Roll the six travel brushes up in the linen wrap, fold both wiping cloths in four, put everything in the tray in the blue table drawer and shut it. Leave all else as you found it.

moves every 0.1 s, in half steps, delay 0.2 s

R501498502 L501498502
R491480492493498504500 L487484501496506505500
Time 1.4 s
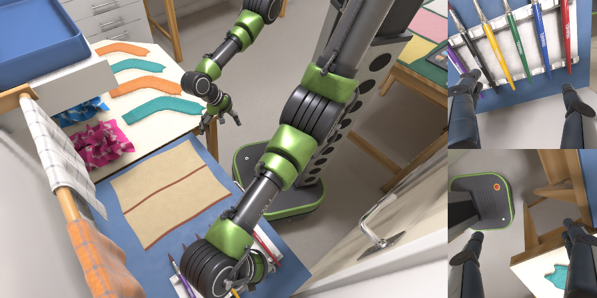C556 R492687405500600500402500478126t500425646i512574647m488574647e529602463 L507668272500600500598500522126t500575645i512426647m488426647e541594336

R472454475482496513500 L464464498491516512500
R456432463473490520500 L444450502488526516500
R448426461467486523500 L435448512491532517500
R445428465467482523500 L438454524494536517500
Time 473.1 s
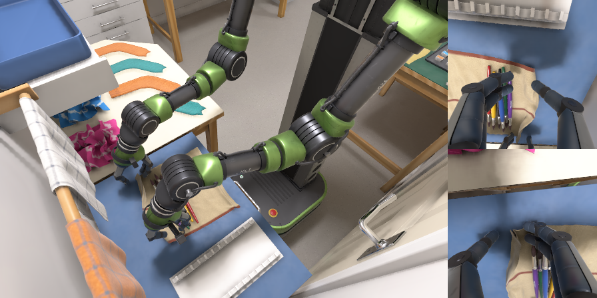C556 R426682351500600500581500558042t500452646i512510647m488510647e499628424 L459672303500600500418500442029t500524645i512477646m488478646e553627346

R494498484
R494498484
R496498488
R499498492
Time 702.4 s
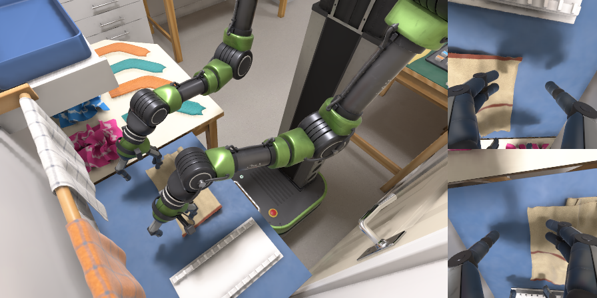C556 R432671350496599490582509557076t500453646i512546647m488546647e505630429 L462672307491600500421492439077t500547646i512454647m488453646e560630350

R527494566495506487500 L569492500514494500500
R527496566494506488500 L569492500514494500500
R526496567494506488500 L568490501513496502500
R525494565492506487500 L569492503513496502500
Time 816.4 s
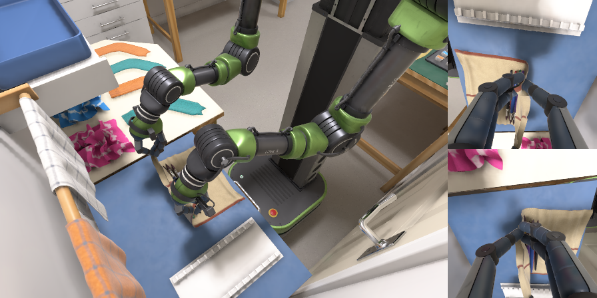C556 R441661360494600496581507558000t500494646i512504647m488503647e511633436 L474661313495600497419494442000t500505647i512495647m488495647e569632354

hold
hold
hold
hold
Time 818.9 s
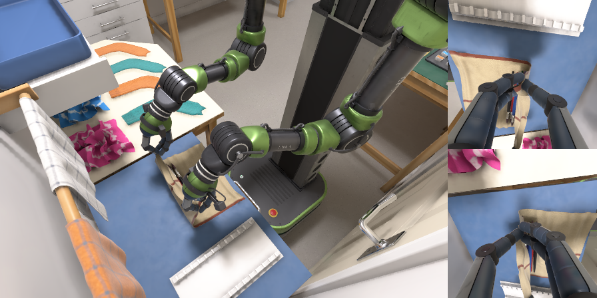C556 R444663363484598489580519557000t500494646i512504647m488503647e519634445 L478664316485598489420482442000t500505647i512495647m488495647e580634358

R516516512492500511500 L516516512492500511500
R516516512492500511500 L516516512492500511500
R515516510492500511500 L515516510492500511500
R515516510492500511500 L515518510492500511500
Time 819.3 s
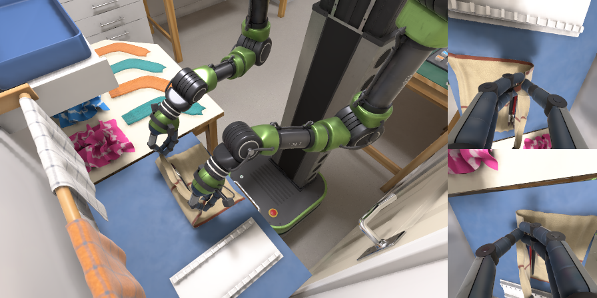C556 R447666364477596483578529556000t500494646i512504647m488503647e524634452 L481666318478596484422472444000t500505647i512495647m488495647e588634361

R515518510493500510500 L515518510492500511500
R513520509493500510500 L515520510493500510500
R511520508493500510500 L513520509493500510500
R511520508493500510500 L511520508493500510500
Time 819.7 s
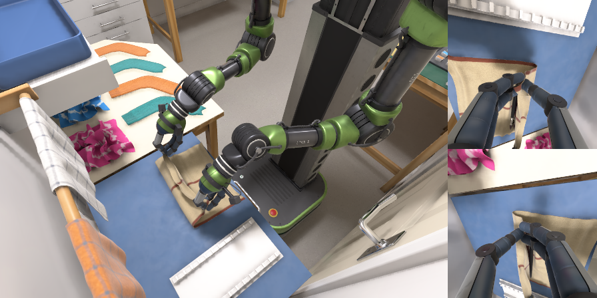C556 R449669366471593479576536554000t500494646i512504647m488503647e528634458 L483669319471593479424464445000t500505647i512495647m488495647e595634363

R510520507494500508500 L510520507494500508500
R508522506494500508500 L508522506494500508500
R507522505494500508500 L507522505495500507500
R507522505495500507500 L507522505495500507500
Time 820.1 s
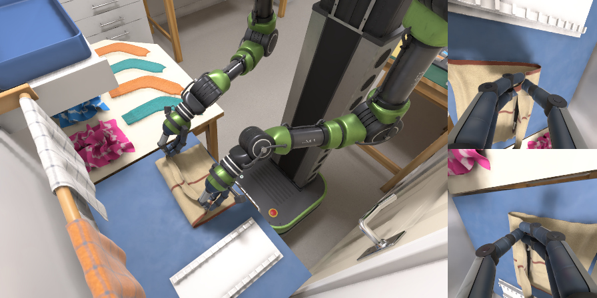C556 R451673367465590475574543552000t500494646i512503647m488503647e531633463 L485673321466591475427458447000t500505647i512495647m488495647e601633364

R507520505495500507500 L507520505495500507500
R507518505495500507500 L507520505495500507500
R505516503 L507514505497500505500
R503510502498500503500 L505510503
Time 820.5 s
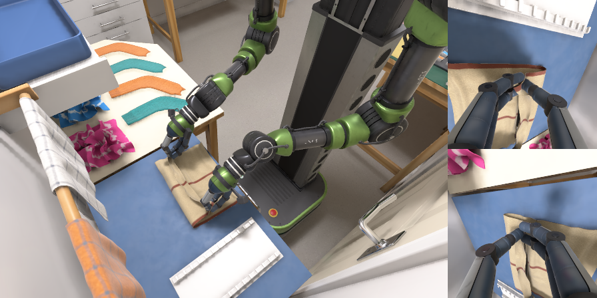C556 R452678368461588472571548551000t500494646i512503647m488503647e532632466 L486678321462588472429453448000t500505647i512495647m488495647e604633364

R503506502 L503506502499500502500
R503502502499500502500
hold
hold
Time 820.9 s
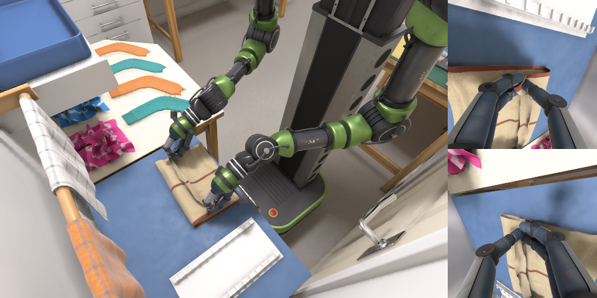C556 R452679368459587471571550550000t500494646i512503647m488503647e532632466 L486680322460587471429451449000t500505647i512495647m488495647e605632364

hold
hold
hold
hold
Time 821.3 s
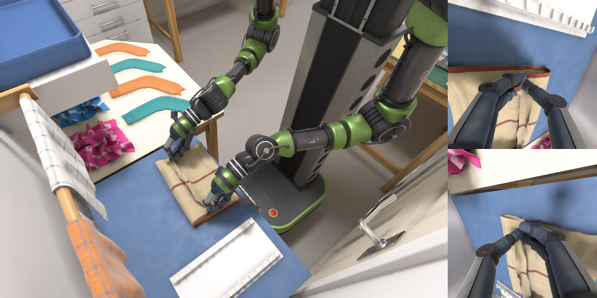C556 R452680368459586470570550550000t500494646i512503647m488503647e533632467 L486680322460587471429451449000t500505647i512495647m488495647e605632364

hold
hold
hold
hold
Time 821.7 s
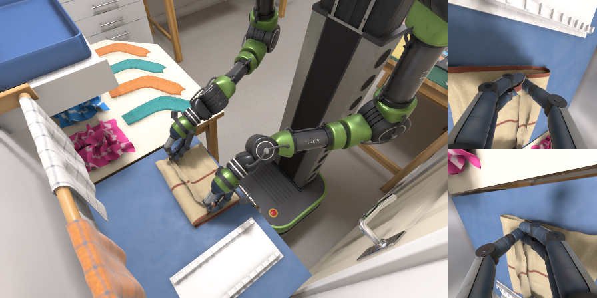C556 R452680368459586470570550550000t500494646i512503647m488503647e533632467 L486680322460587471429451449000t500505647i512495647m488495647e605632364

hold
hold
hold
hold
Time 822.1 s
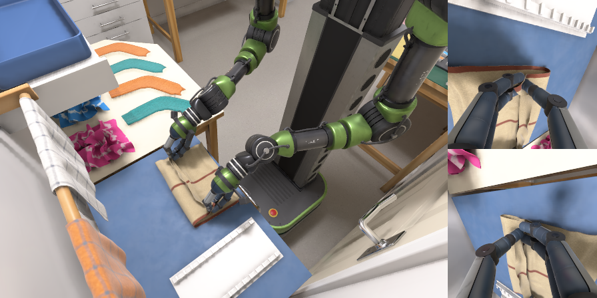C556 R452680368459586471570550550000t500494646i512503647m488503647e533632467 L486680322460587471429451449000t500505647i512495647m488495647e605632364

hold
Rt500514493m500489495 Lt500487493i500511495
Rt500506496i500496497m500496497 Lt500494496i500504497m500504497
Rt500494499i500508499m500508499 Lt500507498i500493499m500493499
Rt500487500i500513499m500513499 Lt500514499i500486499m500487499
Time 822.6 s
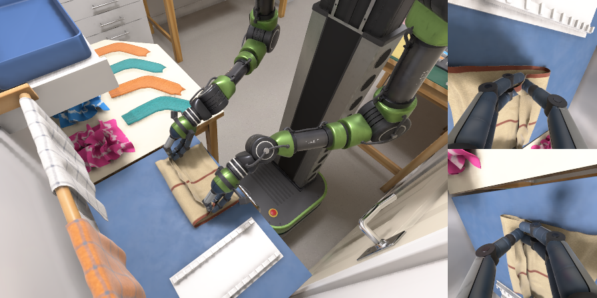C556 R452680368459586470570550550000t500494646i512503647m488503647e533632467 L486680322460587471429451449000t500505646i512495647m488495647e605632364

Rt500485500i500516500m500516500 Lt500516500i500485500m500485500
Rt500490501i500511501m500511501 Li500490501m500490501
Rt500496500 Lt500504500i500496500
Lm500499500
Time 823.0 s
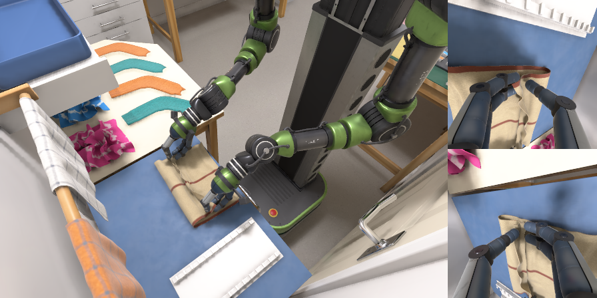C556 R452680368459586471570550550018t500481645i512516646m488516646e533632467 L486680322460587471429451449019t500518645i512483646m488483646e605632364

hold
hold
hold
hold
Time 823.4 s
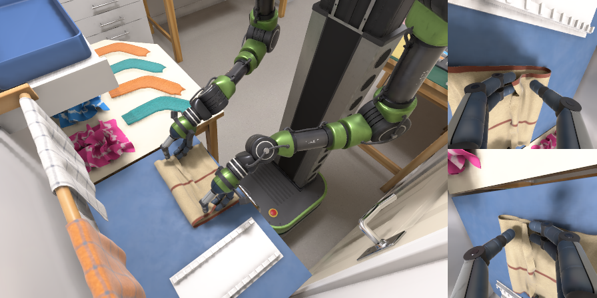C556 R452680368459586471570550550023t500479645i512519647m488519647e533632467 L486680322460587471429451449023t500521645i512481646m488481646e605632364

hold
hold
hold
hold
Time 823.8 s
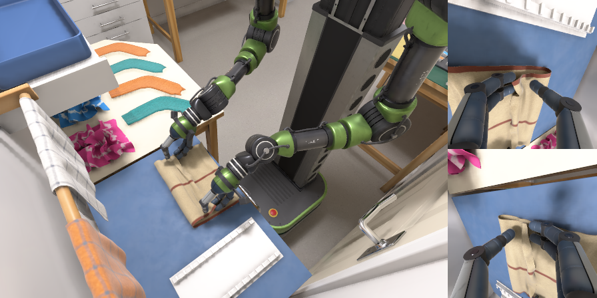C556 R452680368459586471570550550023t500479645i512519647m488519647e533632467 L486680322460587471429451449023t500521645i512481646m488481646e605632364

R503496502 L503496502
R505494503 L505494503
R508492506 L508492506
R511490508 L511490508
R515486510501500498500 L515488510501500498500
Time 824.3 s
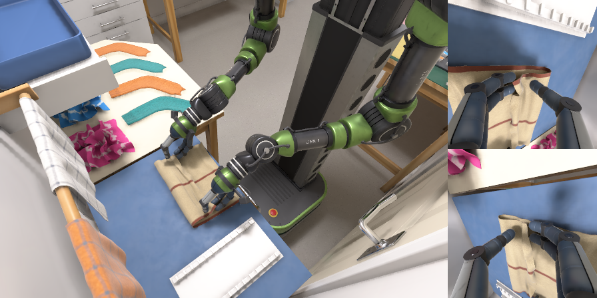C556 R453679368459586471570550550023t500479645i512519647m488519647e533632467 L486679322460587471429451449023t500521645i512481646m488481646e605632364

R516484509503500495500 L516486512502500497500
R515484510505500493500 L515486510505500493500
R515484510506500492500 L515486510506500492500
R515486510506500492500 L515484510506500492500
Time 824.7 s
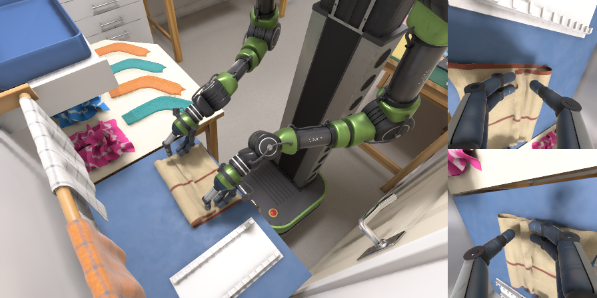C556 R455677370461587472571549551023t500479645i512519647m488519647e534631469 L489677324461588472429452449023t500521645i512481646m488481646e608632364

R515486510506500492500 L515486510506500492500
R516488512507500490500 L515486510507500490500
R516488512508500489500 L517488510508500489500
R518490513509500487500 L516488512509500487500
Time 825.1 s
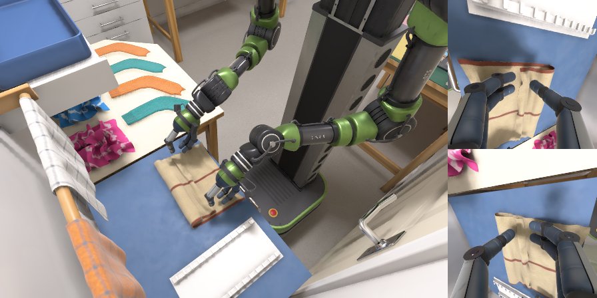C556 R458674372465590475574543552023t500479645i512519647m488519647e534631470 L491675325466591475427458447023t500520645i512481646m488481646e608632364

R516490512509500487500 L518492513509500487500
R518492513510500485500 L516492512509500487500
R516492512510500485500 L516492512510500485500
R516492512509500487500 L516492512510500485500
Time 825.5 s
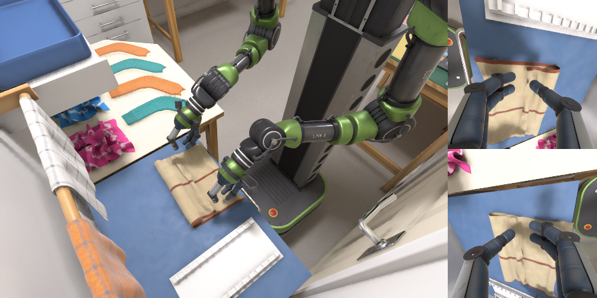C556 R460673374471594479576535554023t500479645i512519647m488519647e534631469 L494673327472594480424465445023t500520645i512481646m488481646e608632364

R516494509509500487500 L516492512509500487500
R514494508507500490500 L513496509507500490500
R510496507506500492500 L510496507505500493500
R507498505 L507496505503500495500
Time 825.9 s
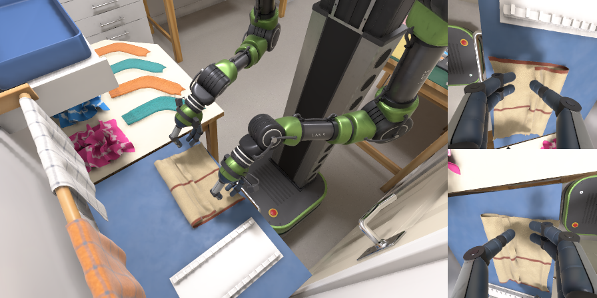C556 R463672376479597485579525556023t500479645i512519647m488519647e533632468 L497672329480597486421476443023t500520645i512481646m488481646e606632364

hold
hold
hold
R498498499502500497500 L497500498502500497500
